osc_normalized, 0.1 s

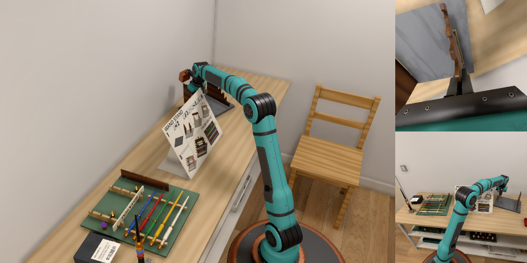R 797 -526 868, 25 -9 -96, 33 94 0, 6. Camera -17 1121 2004, 34 -72 -60, -90 -44 2

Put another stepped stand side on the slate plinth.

[-0.002, -0.001, -0.004, -0.008, -0.016, 0.000, 1.00]
